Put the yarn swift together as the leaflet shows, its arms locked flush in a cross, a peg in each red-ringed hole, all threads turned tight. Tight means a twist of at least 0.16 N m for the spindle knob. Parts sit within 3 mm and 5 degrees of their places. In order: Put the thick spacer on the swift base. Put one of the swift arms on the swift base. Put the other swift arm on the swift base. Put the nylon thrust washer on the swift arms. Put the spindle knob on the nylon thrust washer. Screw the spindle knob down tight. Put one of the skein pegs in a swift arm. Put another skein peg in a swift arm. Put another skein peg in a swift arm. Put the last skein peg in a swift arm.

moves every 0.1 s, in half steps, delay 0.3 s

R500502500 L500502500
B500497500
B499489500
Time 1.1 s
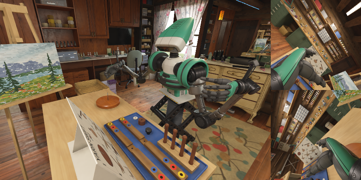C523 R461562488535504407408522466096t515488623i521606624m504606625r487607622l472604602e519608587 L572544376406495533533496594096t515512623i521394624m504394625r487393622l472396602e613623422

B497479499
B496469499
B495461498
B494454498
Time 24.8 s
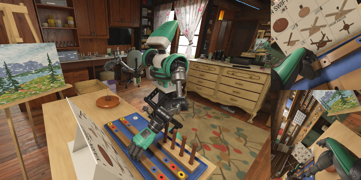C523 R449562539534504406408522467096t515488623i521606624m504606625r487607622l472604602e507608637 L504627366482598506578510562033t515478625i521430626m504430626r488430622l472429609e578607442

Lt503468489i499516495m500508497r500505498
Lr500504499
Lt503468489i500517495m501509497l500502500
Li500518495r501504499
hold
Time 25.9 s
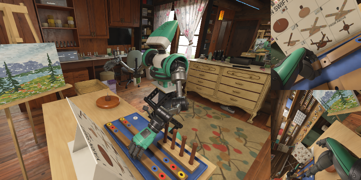C523 R449562539534504406408522467096t515488623i521606624m504606625r487607622l472604602e507608637 L504626366483598506578510562030t516476624i521431626m504431625r488431622l472435609e578607442

L472462565483500526500
L460476585483500526500t501469489
L452484593485502524500e500552572
L448490597488502520500
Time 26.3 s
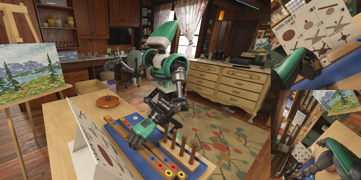C523 R449562539534504406408522467096t515488623i521606624m504606625r487607622l472604602e507608637 L501615371472596499576523561030t516476624i521431626m504431625r488431622l472435609e579609444

L448492595492502514500
L448492595496502506500
L448490595
L448488597500502500500
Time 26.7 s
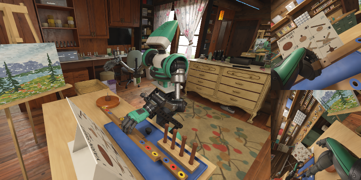C523 R448562539534504406408522467096t515488623i521606624m504606625r487607622l472604602e507608637 L491612390457590489571541557030t516477624i521431626m504431625r488431622l472435609e580620459

L448488597
L450486597
L452484597500502500500e480502512
L452482597e484498500
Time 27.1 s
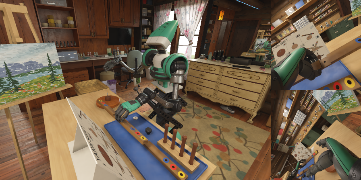C523 R449562539534504406408522467096t515488623i521606624m504606625r487607622l472604602e507608637 L481610408456589488571543556030t516477624i521431626m504431625r488431622l472435609e577624469

L454484597e484494488
L456482597502504502500e472496499
L458480597e464494497
L458476599500502500500e456490493
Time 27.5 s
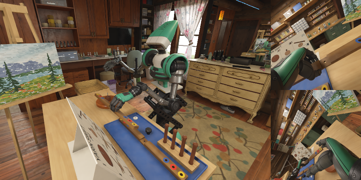C523 R449562539534504406408522467096t515488623i521606624m504606625r487607622l472604602e507608637 L470606431456589487572543555030t516477624i521431626m504431625r488431622l472435609e573625473

L460476599500502498500e450484487
L462476599504502496500e440480491
L464478599508502492500e428474492
L466480601512502484500t501469489m500508498e414460484
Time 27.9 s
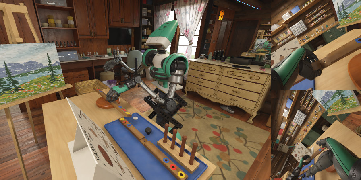C523 R448562539534504406408522467096t515488623i521606624m504606625r487607622l472604602e507608637 L461601452456589488572543554030t516477624i521431626m504431625r488431622l472435609e567624472

L468484601515502478500e405446478
L472494591517502474500e412442484
L478506577517502474500e426448494
L487518548515502478500e454462493
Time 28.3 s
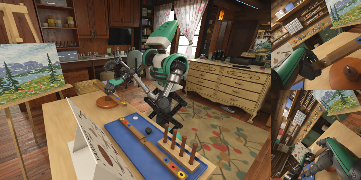C523 R449562539534504406408522467096t515488623i521606624m504606625r487607622l472604602e507608637 L454597474464593494576533556030t515477624i521431626m504431625r488431622l472435609e553619470

L495522524512500484500e476474489
L500516508e490486490
L500506502
L500502500502502500500
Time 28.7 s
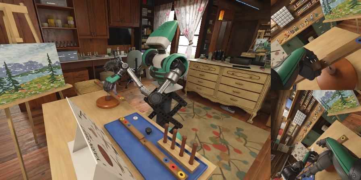C523 R448562539534503406408522467096t515488623i521606624m504606625r487607622l472604602e507608637 L450599488481598504581513558030t515477624i521431626m504431625r488431622l472435609e539609468

hold
hold
L504500500502502500500
L506502502502504498500
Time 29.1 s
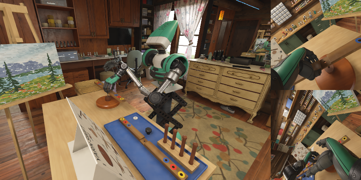C523 R448562539534504406408522467096t515488623i521606624m504606625r487607622l472604602e507608637 L450600489484598506581510558030t515476624i521431626m504431625r488431622l472435609e538608467

L504506502
L502510500
L502512500
L500512500
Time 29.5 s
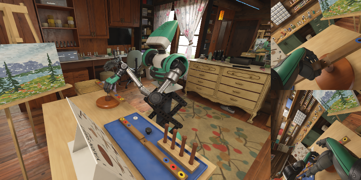C523 R449562539534504406408522467096t515488623i521606624m504606625r487607622l472604602e507608637 L451600489485599507582509556030t515476624i521431626m504431625r488431622l472435609e538608467

L500508500
hold
hold
hold
